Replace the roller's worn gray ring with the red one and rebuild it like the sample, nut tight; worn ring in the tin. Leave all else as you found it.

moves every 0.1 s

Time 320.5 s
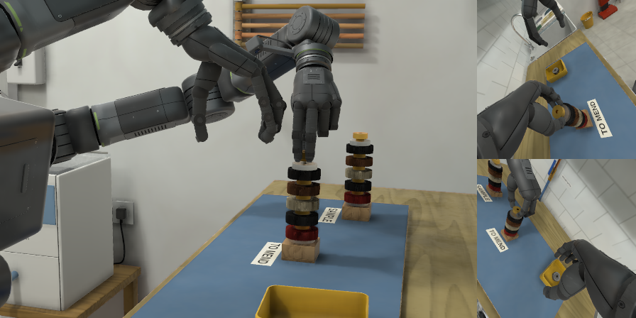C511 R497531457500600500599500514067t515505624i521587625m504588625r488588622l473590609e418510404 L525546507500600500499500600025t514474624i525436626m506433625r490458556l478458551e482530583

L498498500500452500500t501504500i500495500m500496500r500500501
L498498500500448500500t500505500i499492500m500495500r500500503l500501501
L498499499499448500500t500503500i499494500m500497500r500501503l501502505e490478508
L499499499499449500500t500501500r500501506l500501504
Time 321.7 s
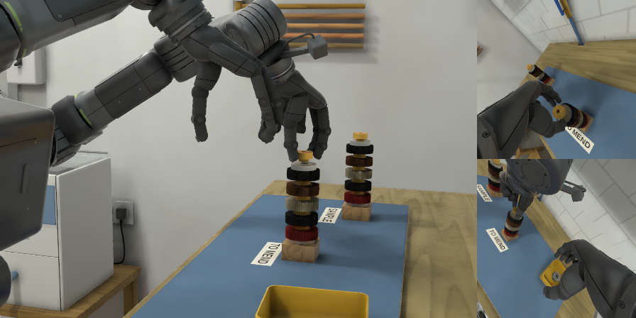C511 R497531457500600500599500513067t515505624i521587625m504588625r488588622l473590609e418510404 L526546507500600500438499421035t515478624i524429626m506428625r490459566l478461559e472506556

L498498500500471500500
L498497500500491500500
hold
hold
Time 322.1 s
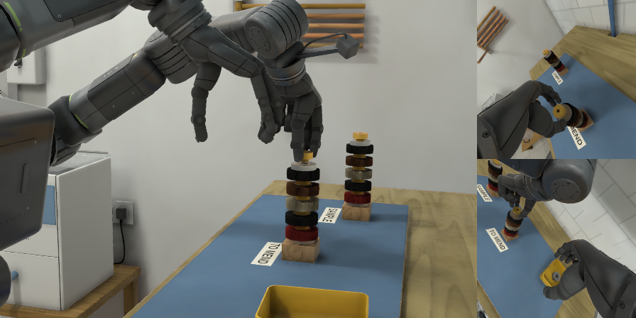C511 R497531457500600500599500513067t515505624i521587625m504588625r488588622l473590609e418510404 L525546506500600500461500408035t515478624i524429626m506428625r490459566l478461559e470506547

L499500501500502500500t500497501i500505500m500504500
L499500501500503500500t500491501i500506500m500505500
Lt500495500i500506500m500505500
L499499502499502500500t500494500i500505500m500505500
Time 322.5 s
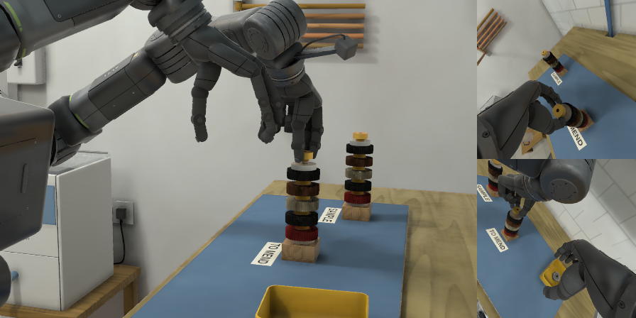C511 R497531457500600500599500514067t515505624i521587625m504588625r488588622l473590609e418510404 L525546506500600500459500409025t515473625i524433626m506433625r490459566l478461559e470506548

L499499501499504500500t501494498i499504499m500502499
L499499501500507500500t502483495i499508497m500506497r500500498l501500498
L499499501500518500500t503473490i498512495m499510495r500500497
L499498502500531500500t503471489i498515495m499512495l501500497e499489531
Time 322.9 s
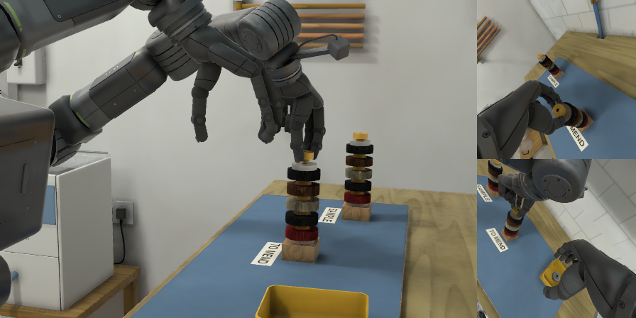C511 R497531457500600500599500513067t515505624i521587625m504588625r488588622l473590609e418510404 L525546506500600500446500416021t516471624i524434625m506435624r490459564l479461558e470504552

L499498503500544500500t502476492i498514496m499510497r500500497
L499498502499553500500t501482494i498512497m500507498r500500497l500500498
L499498502499558500500t501480493r500500497l500500498e502505558
L499499502499559500500r500500497l500500498
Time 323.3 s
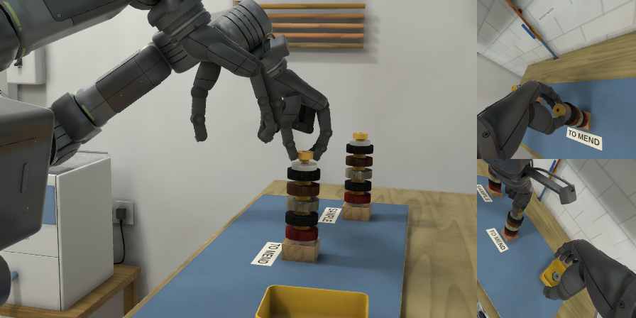C511 R497531457500600500599500514067t515505624i521587625m504588625r488588622l473590609e418510404 L525546507500600500403500476021t516471624i524434626m506435625r490459561l479460555e470503574

L499499501499558500500t501477492i498514496m500509496l500499498
L499498501499556500500t501473490i498516495m500511495r500499497l500499498e507526538
L499498501500554500500l500499498
L499498501500552500500l500499498
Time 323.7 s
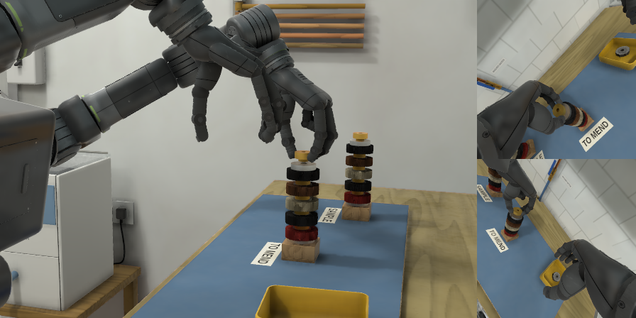C511 R497531457500600500599500513067t515505624i521587625m504588625r488588622l473590609e418511404 L525546507500600501418499557020t515470624i524434626m506435625r490459558l479459553e473513591

L500498500499552500500r499499499e518540501
L500498500499552500500e521544485
L500498501500553500500t501480493i498512496m500507497r499499499l500499499
L499499501500555500500t501481494r500499499
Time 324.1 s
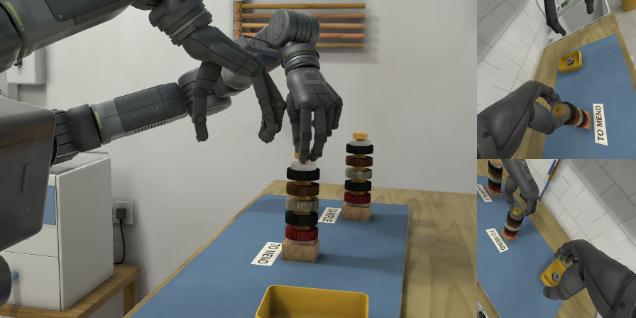C511 R497531457500600500599500513067t515505624i521587625m504588625r488588622l473590609e418510404 L526546507500600500483500598020t515471624i524435626m506435625r490458557l478458551e481529587

L498499500499548500500t501477492i498514496m500509497
L498498500499526500500t502474491i498515495m500510496
L498498500t501480493i498512496m500507497
L498498501501501499500t501481494
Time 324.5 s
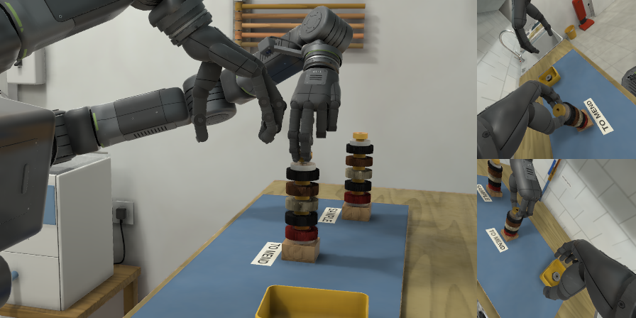C511 R497531457500600500599500514067t515505624i521587625m504588625r488588622l473590609e418510404 L525546507499600499526501596020t515470624i524435625m507435625r490457556l478458551e483530576

hold
hold
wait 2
L499498500
hold
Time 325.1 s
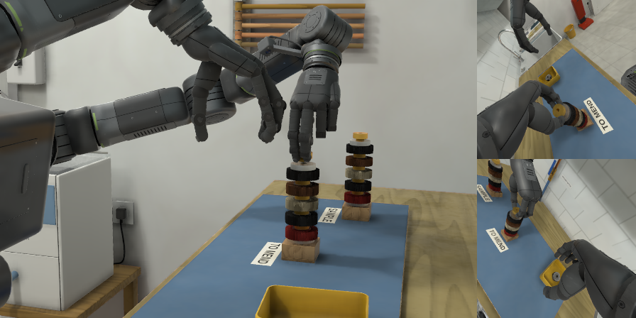C511 R497531457500600500599500513067t515505624i521587625m504588625r488588622l473590609e418510404 L526546507500600500526500596021t514471624i524435625m507435625r490457556l478458551e483530575

L499497500
hold
hold
L498498500500496500500t502484495i499510497m499506498
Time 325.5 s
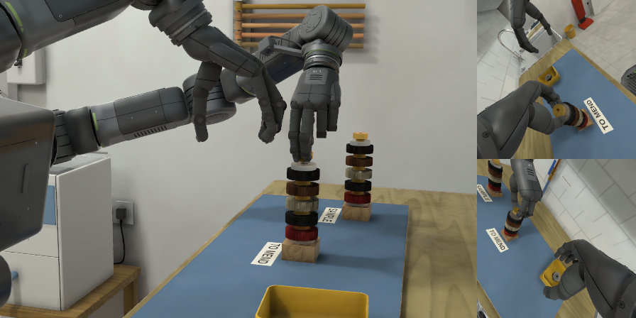C511 R497531457500600500599500513067t515505624i521587625m504588625r488588622l473590609e418510404 L526546507500600500526500597021t514471624i524435625m507435625r490457556l478458551e483530575

L498498500500490500500t501493498i499504499m500503499
L498497501500480500500t500501500i500499500m501500500e496499521
L498498501500469500500t500501500m500499500
L498498501500459500500t500501500i500498500m500498500
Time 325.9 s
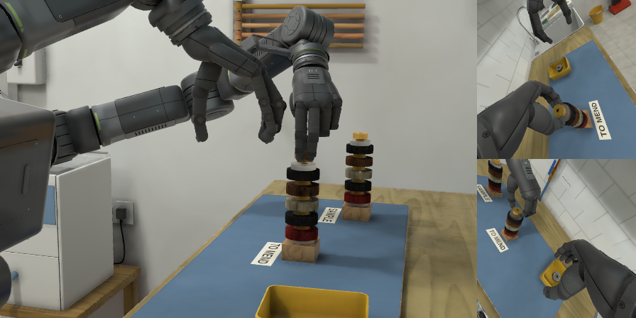C511 R497531457500600500599500514067t515505624i521587625m504588625r488588622l473590609e418511404 L525546507500600501489499599025t514473624i524433625m507433625r490457556l478458551e482530584

L499499500500452500500t501501500i500498500m500498500e489486527
L499499500500450500500t501504500i500495500m500496500
L498499500499449500500t501505500m500495500r500502503l500501501
L498500499499447500500m500498500r500502506l500501504
